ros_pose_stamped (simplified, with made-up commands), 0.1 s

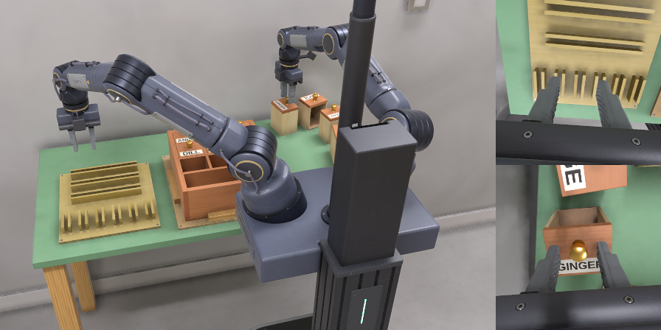R 663 -90 123, 0 0 -100, -97 -23 0, 40. L 406 606 205, 0 0 -100, -1 -100 0, 40. Base. Camera -1039 509 1147, 78 -21 -59, -26 -97 0
right_pose: {position: {x: 0.6628, y: -0.0900, z: 0.1227}, orientation: {x: 0.785, y: -0.620, z: -0.001, w: 0.001}}
right_gripper: {position: 0.0397}
left_pose: {position: {x: 0.4064, y: 0.6062, z: 0.2053}, orientation: {x: 1.000, y: -0.006, z: -0.002, w: 0.002}}
left_gripper: {position: 0.0396}
base: {forward: 0.0000, left: 0.0000, turn_left: 0.000}

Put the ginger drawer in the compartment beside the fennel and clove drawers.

right_pose: {position: {x: 0.6624, y: -0.0904, z: 0.1157}, orientation: {x: 0.785, y: -0.619, z: 0.000, w: 0.001}}
left_pose: {position: {x: 0.4065, y: 0.6061, z: 0.2054}, orientation: {x: 1.000, y: -0.006, z: -0.001, w: 0.002}}
base: {forward: 0.0001, left: 0.0000, turn_left: 0.000}
